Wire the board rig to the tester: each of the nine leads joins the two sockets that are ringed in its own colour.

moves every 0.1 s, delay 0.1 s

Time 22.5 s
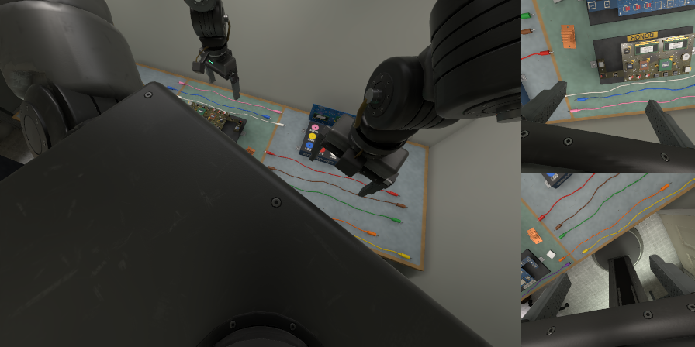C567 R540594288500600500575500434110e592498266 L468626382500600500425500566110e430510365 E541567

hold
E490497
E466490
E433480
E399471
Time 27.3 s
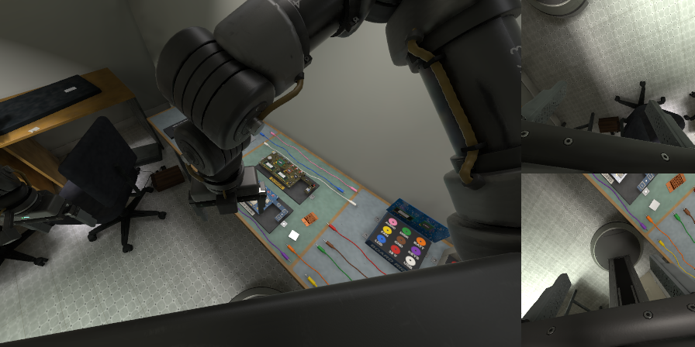C553 R484598295500600500599500515110e532503322 L367631301500600500401500485110e354514257 E491553

B500500567
B500500562
B500500558
B500500553
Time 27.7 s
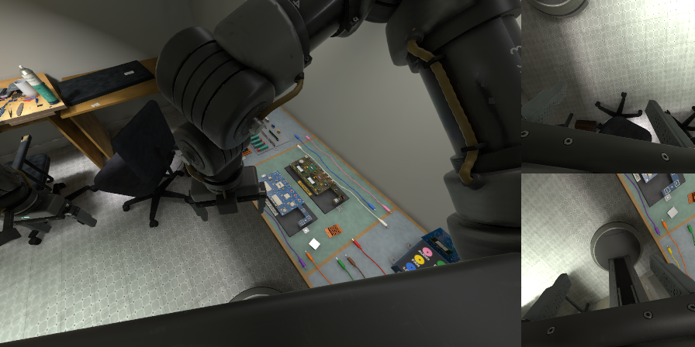C553 R484598295500600500599500515110e533503322 L367631301500600500401500485110e354514258 E491553

R501500500 B500500547
B500500542
L501500501 B500500536
B500500531
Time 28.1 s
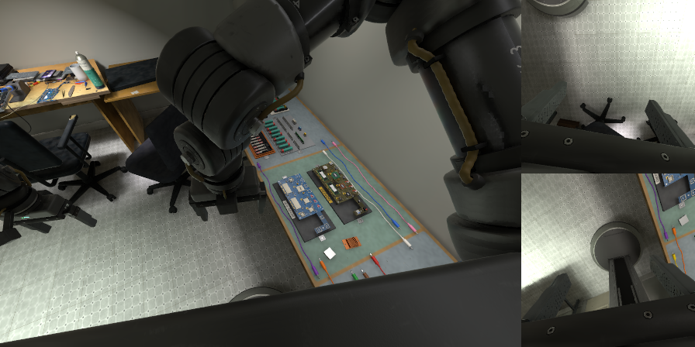C553 R484598295500600500599500515110e534503322 L367631301500600500401500485110e354514259 E491553

L501499501 B500500524
R501500500 B500500518
L502499501 B500500512
hold
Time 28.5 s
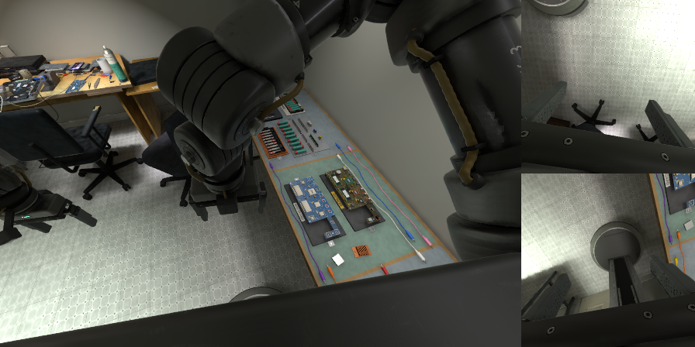C553 R485598295500600500599500515110e535503322 L367631301500600500401500485110e355514261 E491553

hold
hold
hold
hold
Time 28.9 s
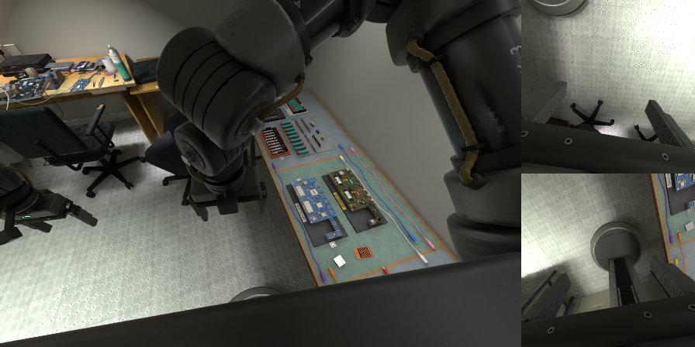C553 R485598295500600500599500515110e535503321 L367630301500600500401500485110e355514262 E491553

hold
hold
L499499499
L496498498
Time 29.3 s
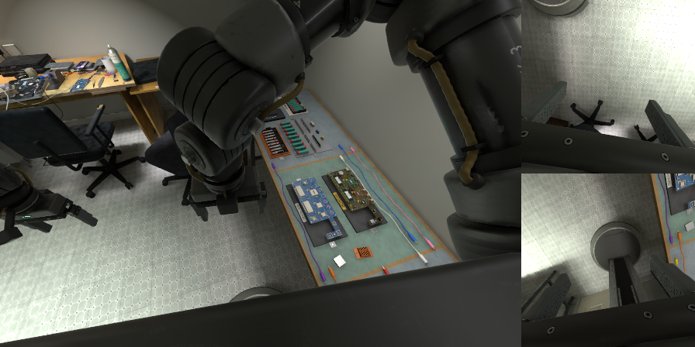C553 R485598295500600500599500515110e535503321 L367630301500600500401500485110e355514262 E491553

L493496496501501500500
L489495494
L486494491502502500500
L483494489502502501500
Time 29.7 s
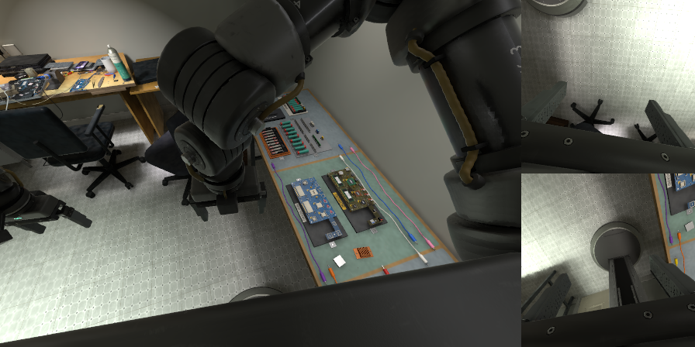C553 R485598295500600500599500515110e535503321 L363629299500600501401501487110e353513256 E491553

L482494487503503500500e493498475
L481494485503503500500
L481495483503504499500
L483498482503505499500
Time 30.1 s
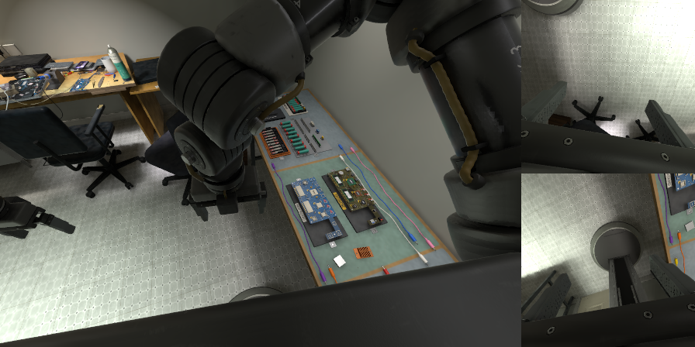C553 R485598295500600500599500515110e535503321 L356626294501600505400501491110e349513245 E491553

L485501480504506498500
L489504480504507497500e490512464
L493507481504508496500e489518463
L498510482505510495500e490523465
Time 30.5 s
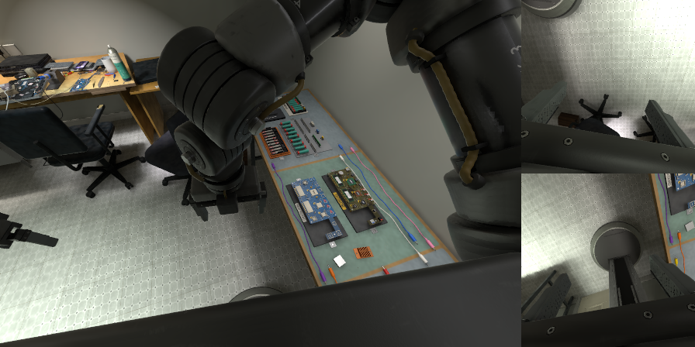C553 R485598295500600500599500515110e535503322 L351628286506599511400506500110e346518232 E491553

L504514485505511494500e490527465
L510517488506513494500e492531470
L516520493507515493500e493535476
L523522498508517493500e493538479
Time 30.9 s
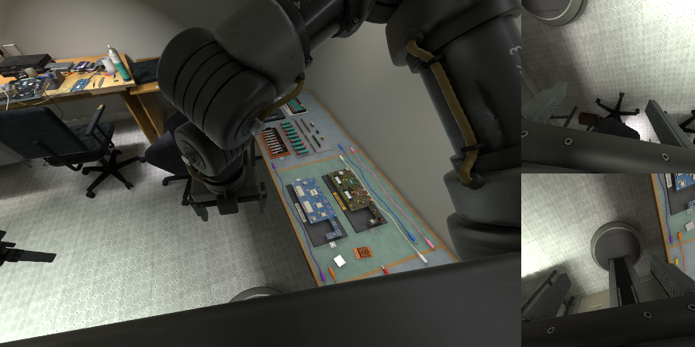C553 R485598295500600500599500515110e535503322 L354634282516597517403513518110e342529220 E491553

L529522503508519492500e494542487
L533522508509520493500e495541493
L537521513510522493500e496540500
L541518517511524493500e497540506
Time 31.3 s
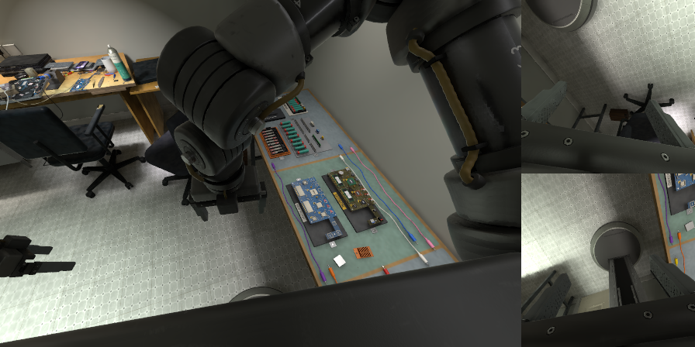C553 R485598295500600500599500515110e535503322 L366642284531592522413518545110e340545216 E491553

L544515520511525494500e498539512
L545512522512526495500e499537517
L545508524512526496500e500530523
L545506525513527497500e501526528
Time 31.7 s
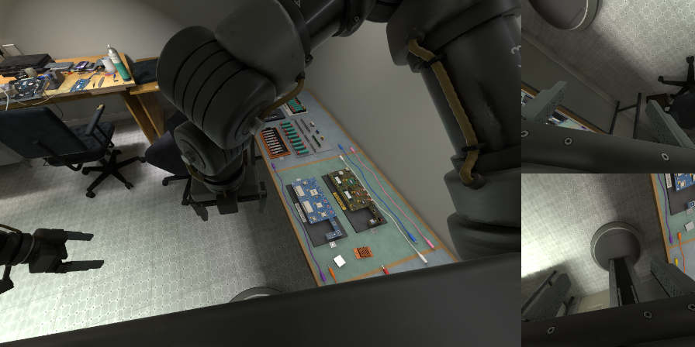C553 R485598295500600500599500515110e535503322 L383648292545586523435515574110e340559222 E491553

L544502525513528498500e502521531
L542499523513528499500e504519533
L538497521512526500500e504512532
L534496519512524500500e505509534
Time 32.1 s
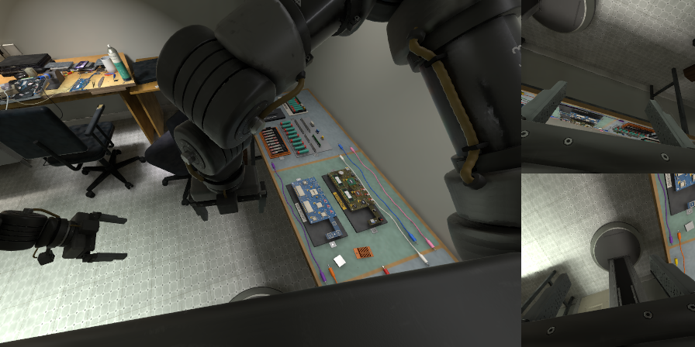C553 R484598295500600500599500515110e535503321 L399648301555582518467501594110e341567234 E491553

L530495518511523501500e505504533
L526493516510522502500e505501529
L522493514510520502500e505497528
L519494512509518502500e505496525
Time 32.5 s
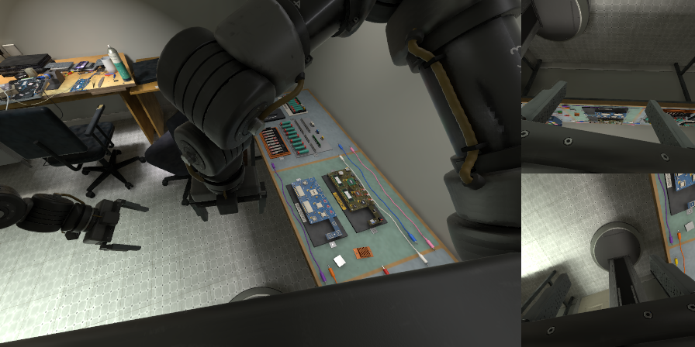C553 R485598295500600500599500515110e535503321 L409646307558581513496487599110e343567246 E491553

L516494510508516502500e505495523
L513495508506514503500e505496520
L509495506505511503500e504495516
L507496505504508502500e503496512
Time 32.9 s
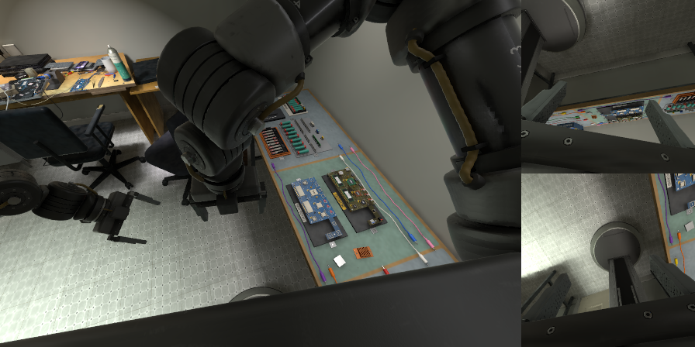C553 R485598295500600500599500515110e535503321 L415644311557582509516478596110e345565254 E491553

L505497503503506501500e502497508
L503498502e501498504
L501499500501502500500
hold
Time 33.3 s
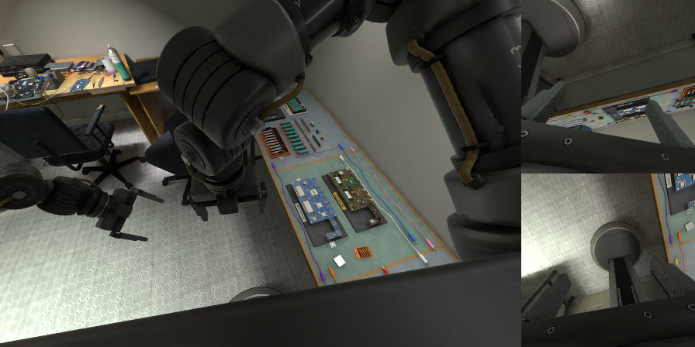C553 R485598295500600500599500515110e535502321 L416643312557582508521476595110e345564256 E491553

L500500500500500500500
hold
hold
B502500499
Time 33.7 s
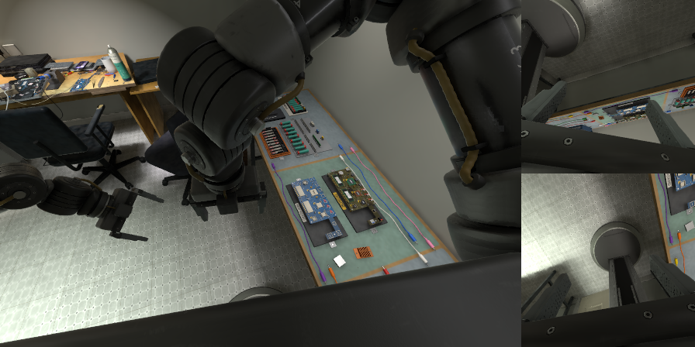C553 R485598295500600500599500515110e535503321 L416643312557582508521476595110e345564256 E491553

B508500495
B518500489
B528500482
B537499476
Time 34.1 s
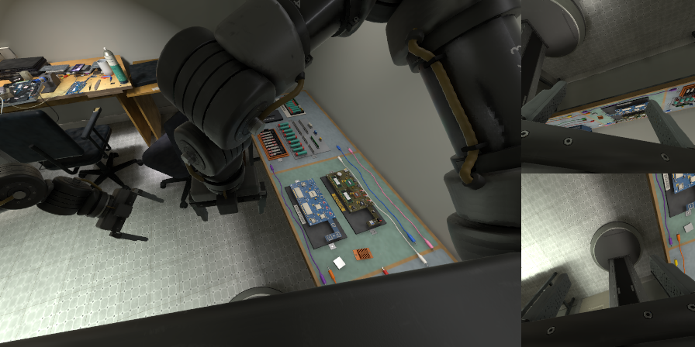C553 R485598296500600501599500515110e535503323 L416643312557582509521475594110e345564258 E491553

L501502505 B545499470
B553498466
B558498463
B563498459
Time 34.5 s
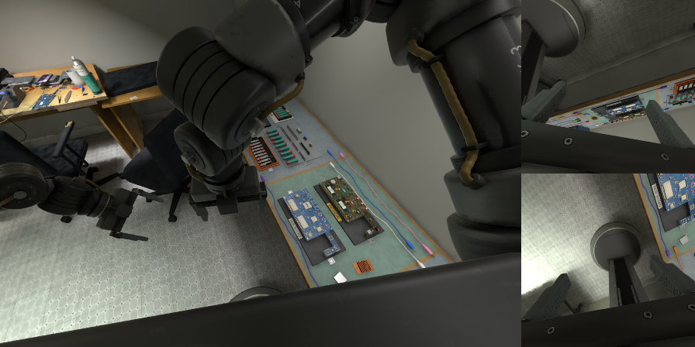C553 R485598296500600500599500515110e535503322 L416643312557582509521475595110e346564257 E491553

L501500501 B567497458
L501500502 B570497455
B571497455
B571497456
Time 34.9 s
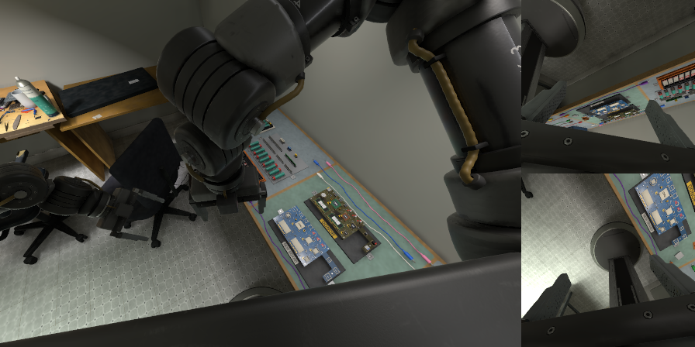C553 R485598295500600500599500515110e535503322 L416643312557582508521475595110e346564257 E492553

R502500501 B568497457
B566497459
B562498461
B557498464
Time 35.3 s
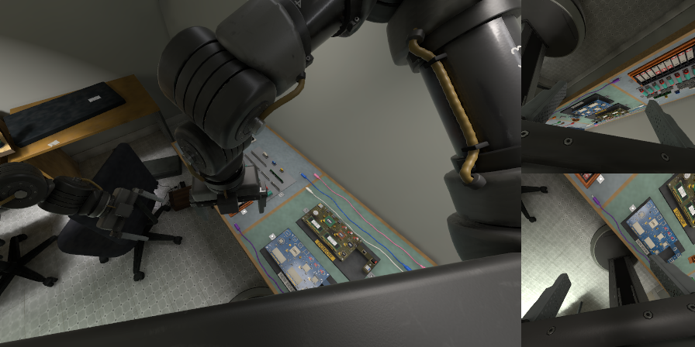C553 R485598296500600500599500515110e535503321 L416643312557582508521476595110e346564256 E491553

B550498468
B542499473
B534499480
R500499496 B524499485
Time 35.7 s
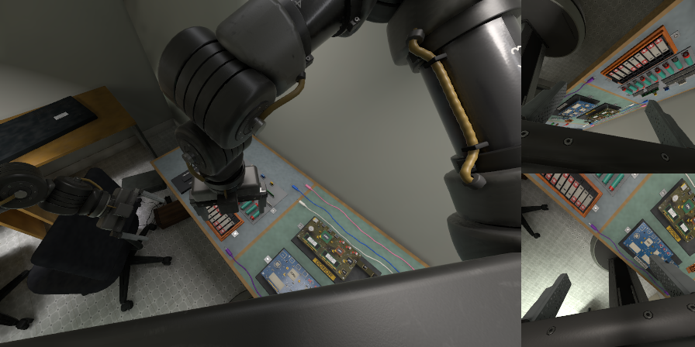C553 R485598295500600499599500515110e535502320 L416643311557582508521476595110e346564255 E491553

L499498496 B515499490
B506499496
B501499494
B499499486
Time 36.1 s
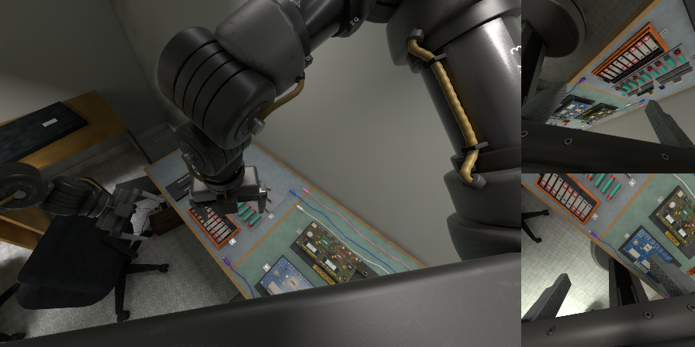C553 R485598295500600500599500515110e535503321 L416643312557582508521476595110e346564256 E491553

B499499474
L503500502 B499499465
B499499456
B499499449
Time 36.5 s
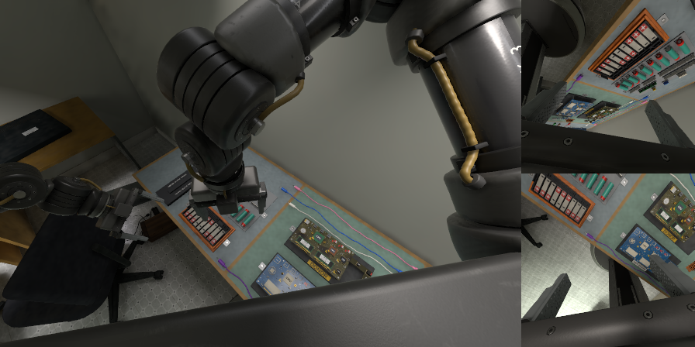C553 R485598295500600500599500515110e535503321 L416643312557582508521475595110e346564256 E491553

B499499442
R501499499 B498500436
B498500431
R502500500 L501500500 B498499425
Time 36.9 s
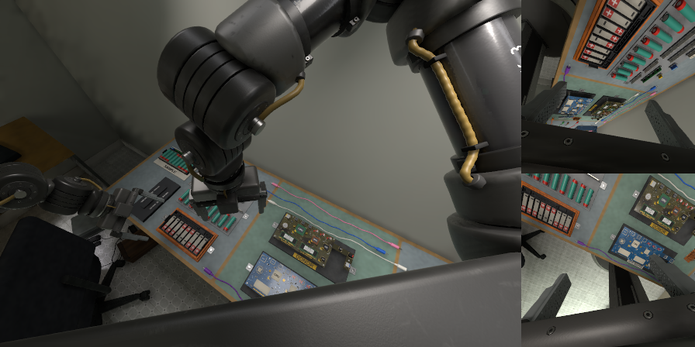C553 R485598296500600500599500515110e535503322 L416643312557582508521476595110e346564257 E491553

B498500420
B498499418
B498499415
B498499416
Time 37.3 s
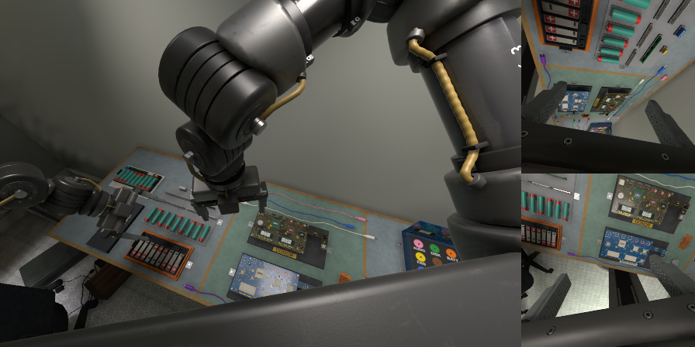C553 R485598295500600500599500515110e535503321 L416643312557582508521476595110e346564256 E491553

B497499416
B497499418
B498499421
B498499424
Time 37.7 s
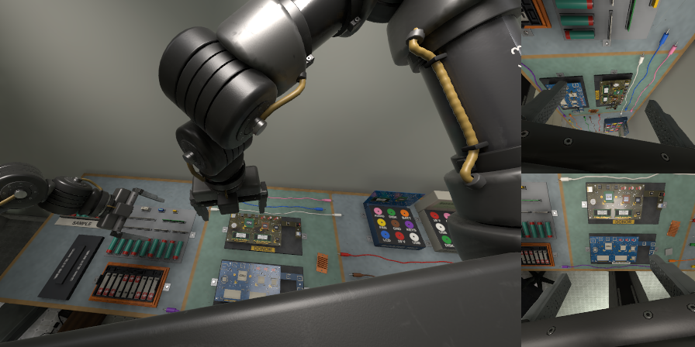C553 R485598296500600500599500515110e535503322 L416643312557582508521476595110e346564257 E491553

B498499429
B498499435
B498499442
B498499450
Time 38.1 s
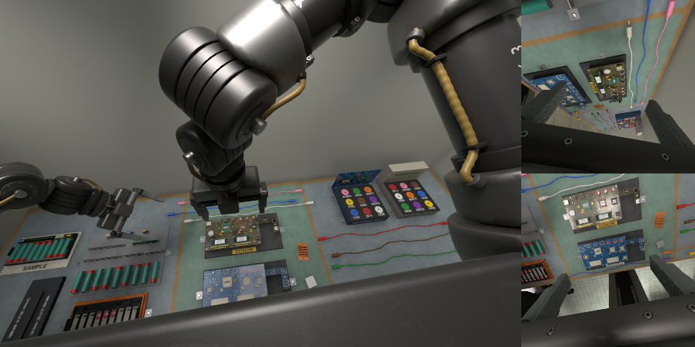C553 R485598295500600500599500515110e535503321 L416643312557582508521476595110e345564257 E491553

B498499458
R499500499 B498499468
L499500499 B499499477
B499499486
